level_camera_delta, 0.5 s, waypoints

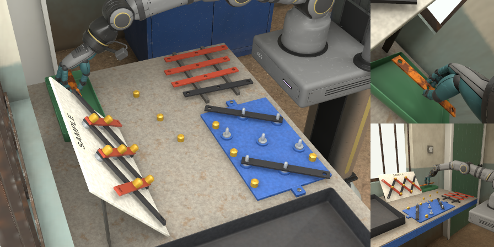R -264 764 996, -12 99 -5, -92 -13 -38, 14, tips 13 26 104, 21 52 106, 5 53 104. Base. Camera 830, 1 66 75, 100 -2 0

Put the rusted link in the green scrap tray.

R496506498499501501486t502515495i498491497m500493497 B500500500
